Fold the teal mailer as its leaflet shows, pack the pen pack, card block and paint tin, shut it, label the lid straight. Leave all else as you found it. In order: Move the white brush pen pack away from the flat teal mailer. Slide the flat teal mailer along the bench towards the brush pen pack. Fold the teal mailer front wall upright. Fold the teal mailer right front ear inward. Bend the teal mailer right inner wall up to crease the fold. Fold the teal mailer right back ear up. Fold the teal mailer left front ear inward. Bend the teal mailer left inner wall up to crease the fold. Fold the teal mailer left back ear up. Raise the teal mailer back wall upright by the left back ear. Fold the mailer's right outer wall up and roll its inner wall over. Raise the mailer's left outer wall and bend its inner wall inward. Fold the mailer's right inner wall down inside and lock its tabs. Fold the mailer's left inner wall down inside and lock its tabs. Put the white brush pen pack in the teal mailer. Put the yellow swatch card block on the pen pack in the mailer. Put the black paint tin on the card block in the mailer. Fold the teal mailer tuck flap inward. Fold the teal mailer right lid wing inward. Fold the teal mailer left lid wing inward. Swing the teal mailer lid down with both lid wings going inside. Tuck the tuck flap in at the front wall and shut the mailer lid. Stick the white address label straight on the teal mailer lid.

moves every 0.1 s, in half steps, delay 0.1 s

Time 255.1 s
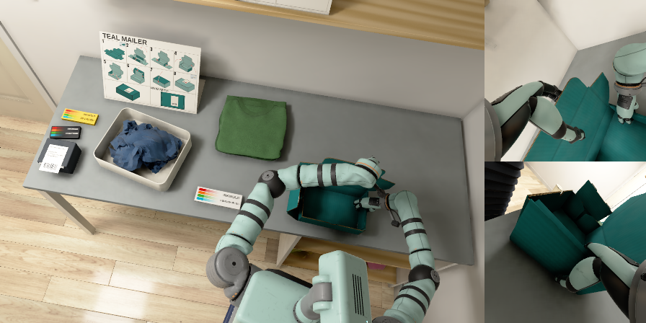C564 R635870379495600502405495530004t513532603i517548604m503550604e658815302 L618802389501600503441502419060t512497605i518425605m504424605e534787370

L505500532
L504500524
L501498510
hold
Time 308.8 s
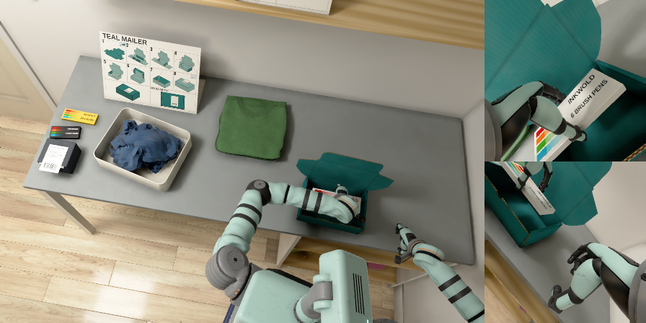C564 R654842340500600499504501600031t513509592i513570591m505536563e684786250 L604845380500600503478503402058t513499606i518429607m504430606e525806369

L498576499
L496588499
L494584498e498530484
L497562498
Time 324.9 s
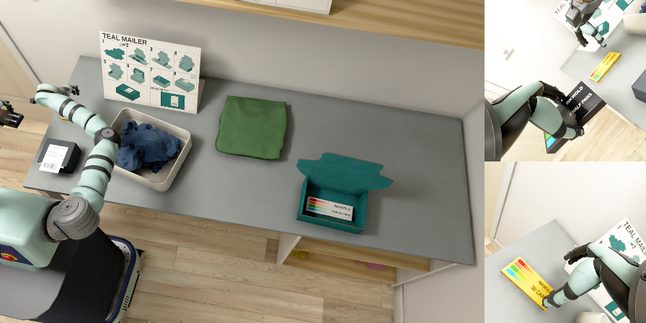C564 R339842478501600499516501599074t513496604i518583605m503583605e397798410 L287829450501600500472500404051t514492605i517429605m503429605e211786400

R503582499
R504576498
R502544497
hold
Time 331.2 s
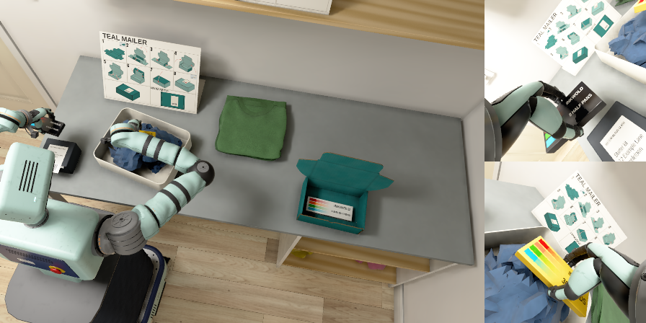C564 R415831434501600500509500600046t513509605i518568605m503568606e478796381 L331829442500600500469500405051t513492605i517429605m503429605e250787395

B499440494
B499437493
B499434493
B499432493
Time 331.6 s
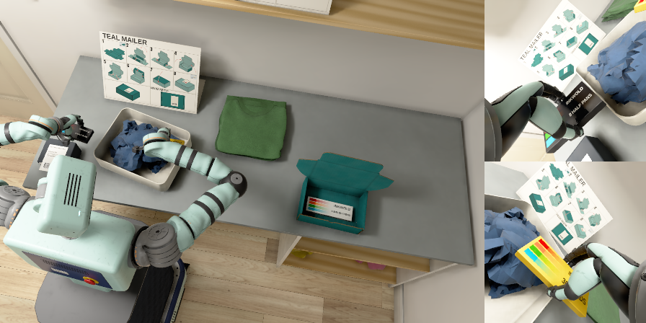C564 R443831426501600500511500599046t513509605i518568605m503568606e505796372 L360829436500600500467500406051t513492605i517429605m503429605e278787390

B498431493
B498429493
B499428493
B499428493
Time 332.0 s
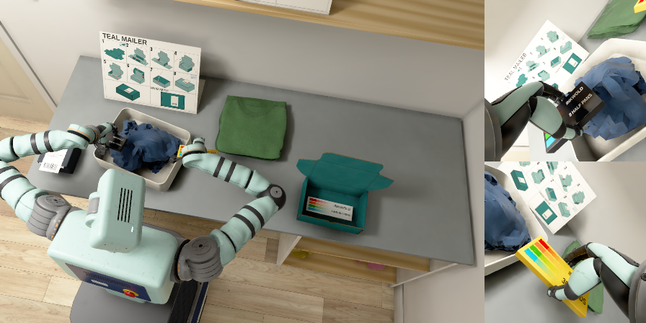C564 R476831416501600500513500599046t513509605i518568605m503568606e536796361 L393829428500600500465500406051t513492605i517429605m503429605e309787384

B498427493
B498428492
B498428492
B498429493
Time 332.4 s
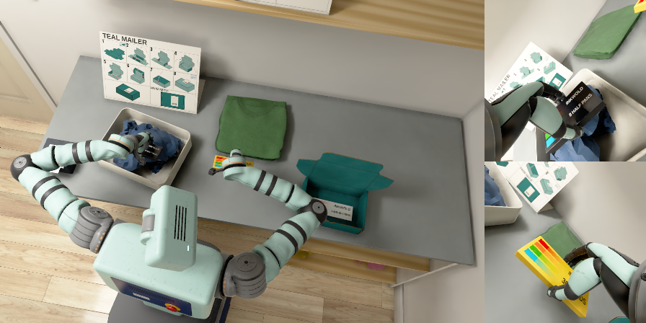C564 R510831406501600500515500599046t513509605i518568605m503568606e568796349 L427829419500600500463500407051t513492605i517429605m503429605e342787377

B499430493
B499432493
B498434493
B498436494
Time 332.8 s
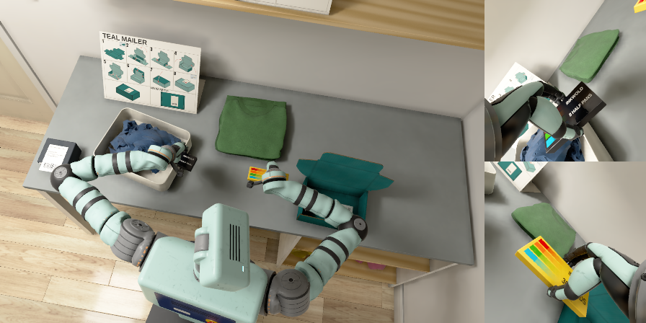C564 R542831395500600500517500599046t513509605i518568605m503568606e599796337 L459829410500600500461500408051t513492605i517429605m503429605e374787370

B499439494
B499441494
B499444494
B499448495
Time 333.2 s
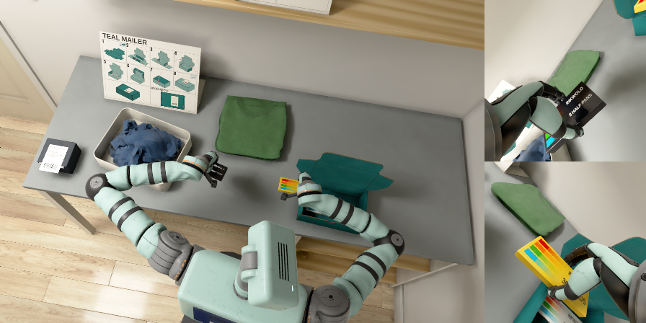C564 R570831384500600500519500598046t513509605i518568605m503568606e626796325 L487829401500600500459500409051t513492605i517429605m503429605e401787363

B499452495
B499456496
B499460496
B500464496
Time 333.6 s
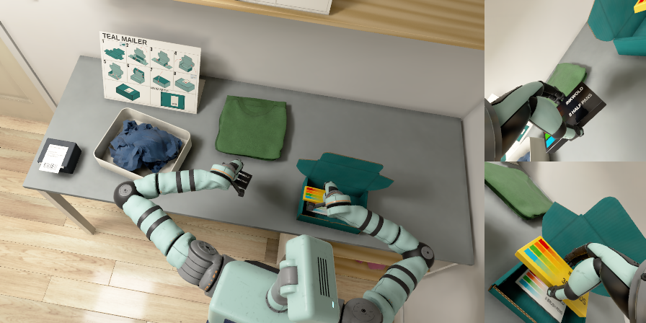C564 R591831376500600500520500598046t513509605i518568605m503568606e647796316 L509828394500600500458500409051t513492605i517429605m503429605e423787357

B500469497
B499474498
B499478498
B500483498
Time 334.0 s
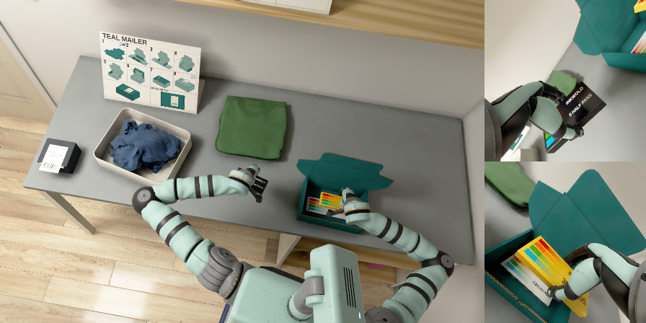C564 R604831371500600500521500598046t513509605i518568605m503568606e661796310 L523829390500600500457500410051t513492605i517429605m503429605e437787353

B500488499
B500493499
hold
hold
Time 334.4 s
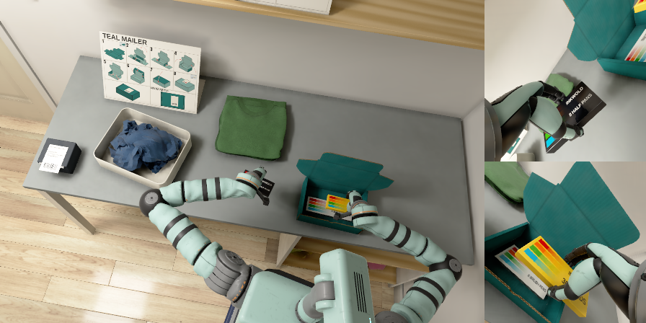C564 R609831369500600500522500598046t513509605i518568605m503568606e667796307 L528828388500600500457500410051t513492605i517429605m503429605e443787351

hold
hold
hold
hold
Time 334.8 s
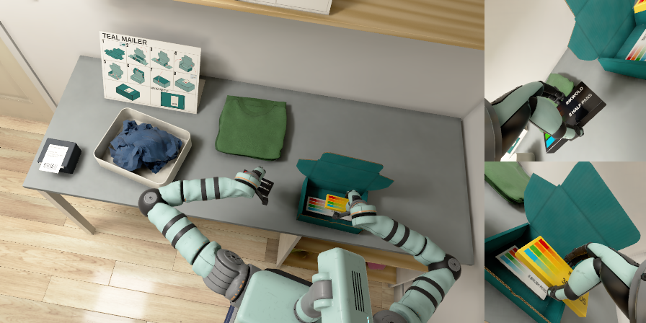C564 R608831369501600500522500598046t513509605i518568605m503568606e667796307 L527829388500600500457500410051t513492605i517429605m503429605e443787351

R490524522 L511502498500496500500
R478552545 L523506498500492500500
R477564542 L526508500500492500500
R483570530502500501500 L524510499500492500500
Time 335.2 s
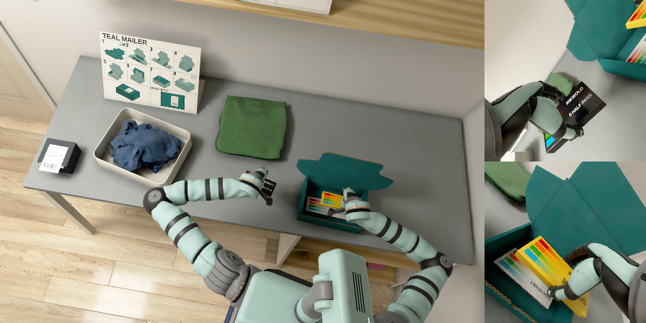C564 R605838375501600499522501598046t513509605i518568605m503568606e663801310 L530830388500600500460500408051t513492605i517429605m503429605e446789354

R491576513 L525508498502490501500
R498578499 L527506496502490501500
R501570496 L527508496500492500500
R502562497 L525508498500492500500
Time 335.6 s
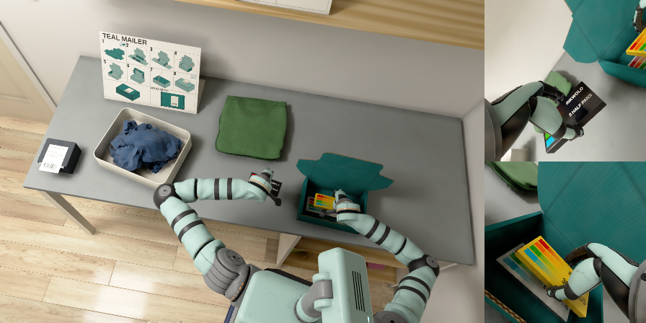C564 R604856379500600500522500598046t513509605i518568605m503568606e658811310 L536833388500600500467500406051t513492605i517430605m503429605e452794359

R501546498 L524508499500490500500
R499526497 L523506498500492500500
R499510497 L514502497502496501500
R499500497
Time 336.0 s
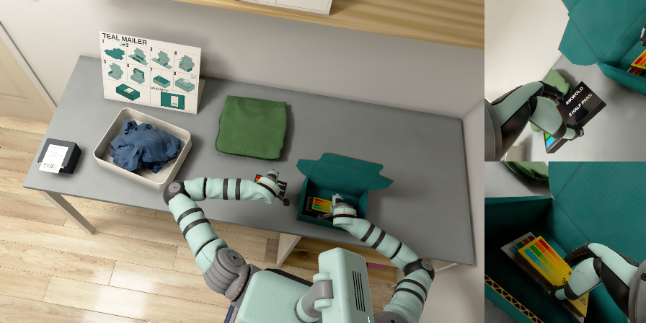C564 R604865379500600500522500598046t513509605i518568605m503568606e657817307 L541835389500600500473500404051t513492605i517430605m503429605e459798363

hold
L499498497
Rt500522496i499486498m501492498
Rt500517498i499490499m501494499 L501496498
